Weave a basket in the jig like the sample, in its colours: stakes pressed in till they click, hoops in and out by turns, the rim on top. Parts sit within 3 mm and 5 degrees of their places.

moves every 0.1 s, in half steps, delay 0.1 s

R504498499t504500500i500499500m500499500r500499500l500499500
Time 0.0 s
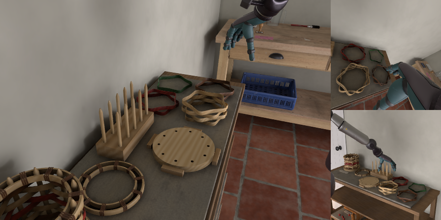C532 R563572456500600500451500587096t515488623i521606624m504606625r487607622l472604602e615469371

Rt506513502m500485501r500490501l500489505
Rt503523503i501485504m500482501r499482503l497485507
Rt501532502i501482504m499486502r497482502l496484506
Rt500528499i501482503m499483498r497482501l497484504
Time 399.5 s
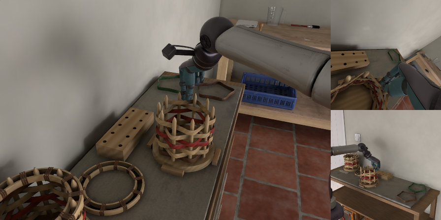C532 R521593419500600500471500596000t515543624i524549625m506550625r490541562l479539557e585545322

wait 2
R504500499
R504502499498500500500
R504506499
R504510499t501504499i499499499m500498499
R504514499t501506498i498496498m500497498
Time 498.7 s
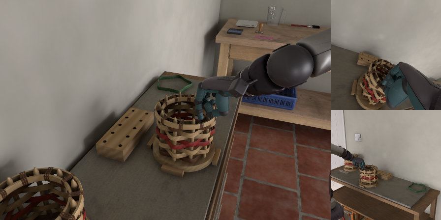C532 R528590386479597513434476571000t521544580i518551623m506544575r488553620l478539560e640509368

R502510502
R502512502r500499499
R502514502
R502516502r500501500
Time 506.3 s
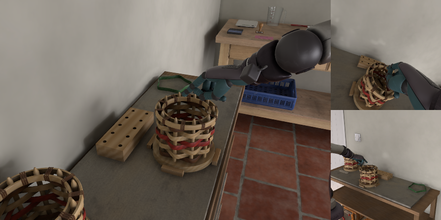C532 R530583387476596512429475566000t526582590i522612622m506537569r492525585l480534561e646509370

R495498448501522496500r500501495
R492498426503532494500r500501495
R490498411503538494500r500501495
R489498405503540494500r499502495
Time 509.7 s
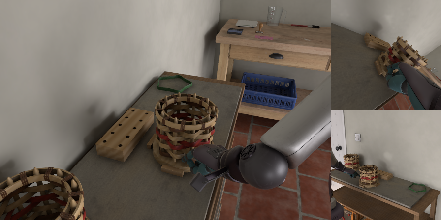C532 R526623366490597522459476588000t526582591i521612622m506537569r491533566l480534561e605518352

R497498504
hold
R496498503
Ri501501500
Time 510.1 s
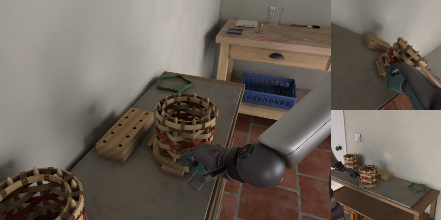C532 R525623367490597522459476588000t526582591i521611622m506537569r491533566l480534561e605518352

R496500503i502502499
R496500503i503503499
Ri503506497
Ri503507497
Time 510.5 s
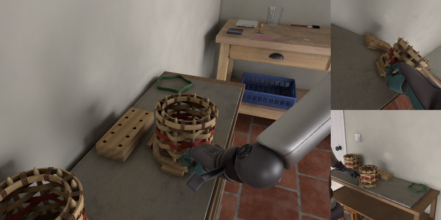C532 R524623367490597522459476588000t526581591i522610623m506537569r491533566l480534561e605518351

Ri502507496
Ri500507496
Ri499507496
Ri497507496
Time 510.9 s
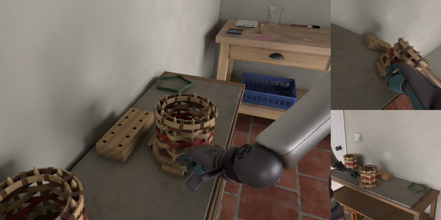C532 R524623367490597522459476588000t526581591i523612622m506537569r491533566l480534561e604518351

Ri496507496
R503498504i496507496
Ri497507496
Ri499507496
R503498504500502500500i502506497
Ri504506497
R502498502500500500500i505506497
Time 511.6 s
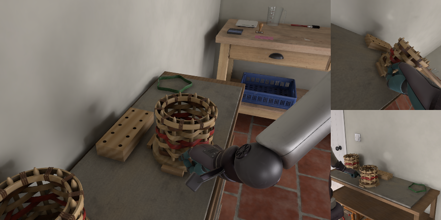C532 R524623367490597522459476588000t526582591i520613621m506537569r491533566l480534561e604518351

Ri506504498
hold
Ri503503498
Ri499503499
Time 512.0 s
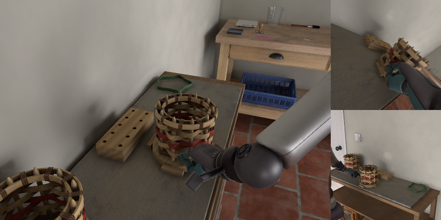C532 R524623367490597522458476588000t526582591i525614621m506537569r491533566l480534561e604518351

Ri496503498
Ri492502499
R502500502i491498500
R501500504i493495502
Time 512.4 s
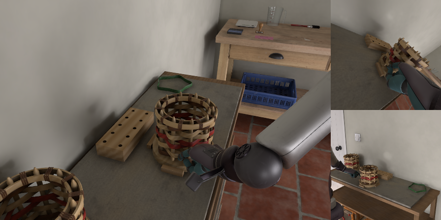C532 R524623367490597522458476588000t526582591i520614620m506537569r491533566l480534561e604518351

Ri498493503
R501498504i504498502
R501498504i506501500
R501498504
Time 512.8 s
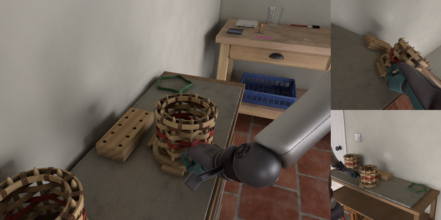C532 R523623367490597522458476588000t526582591i519610622m506537569r491533566l480534561e604518352

R499498504
R499500504i502502499
R501500504
Ri503505498
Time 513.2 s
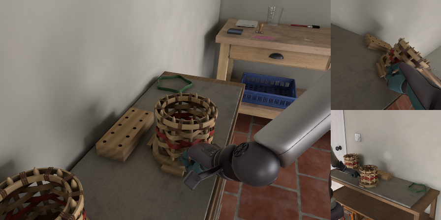C532 R523623368490597522458476588000t526581592i521609623m506537569r491533566l480534561e604518352

Ri504507497
hold
Ri503507497
Ri502508496
Ri500508496
Ri499508496
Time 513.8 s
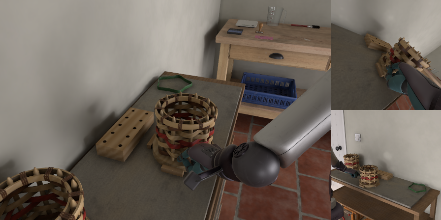C532 R523623368490597521458476588000t526581591i523611622m506537569r491533566l480534561e604518352

Ri497507496
Ri496507496
Ri496507496
Ri497507496
Ri498507496
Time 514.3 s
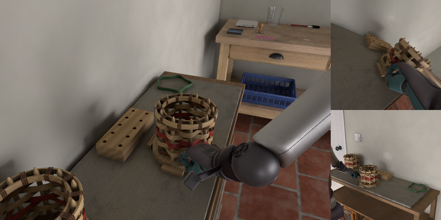C532 R523623367490597521458477588000t526581591i520611622m506537569r491533566l480534561e604518352

Ri500507496
R504496497i502507497
R506494481i503507497
R508486469i504507497
R507470465
R508448469i500497501
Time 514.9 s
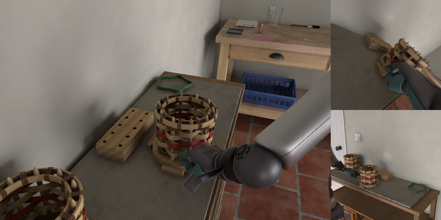C532 R523622365490597522458476588000t526582591i523617619m506537569r491533566l480534561e604518351

R507420475i498496502
R510400485498498500500i498496502
R515390492498494498500
R527392503496486497500
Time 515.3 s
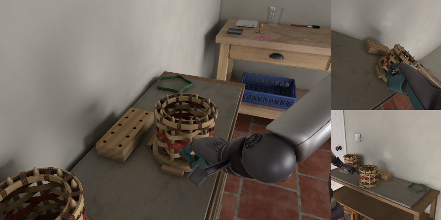C532 R524611360490597521458476588000t526582591i522612622m506537569r491533566l480534561e610515353

R540396513493476495500
R549404522489470493500
R550416524489470493500
R543432521491474495500
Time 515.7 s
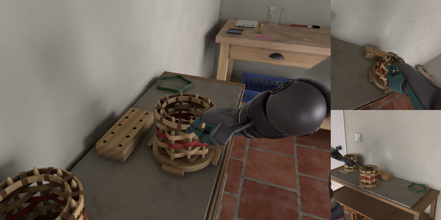C532 R530593361490598516448481583000t526582591i522612622m506537569r491533566l480534561e626510362

R530450514494482497500
R519468510496488499500
R511484507
hold
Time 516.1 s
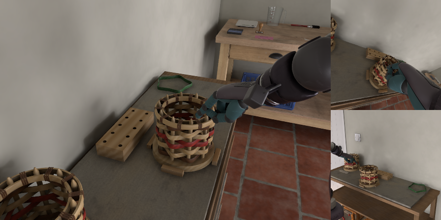C532 R536583364490599511437486576000t526582591i522612622m506537569r491533566l480534561e639509368

hold
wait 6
Rt500499502
Rt498489514i499498501m500500510r499500503
Rt493458532i499496502m499512536r499501521l500499513
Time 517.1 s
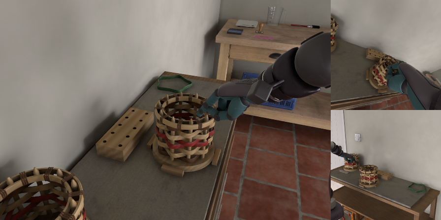C532 R536583364490599510436486576000t526582591i522612622m506537569r491533566l480534561e641509368

Rt491428532i499495502m498543552r497525549l497512537
Rt492424517i500496502m498564542r495558552l493544546
Rm499554519r498570530l492565528
Rt498473496l496553504
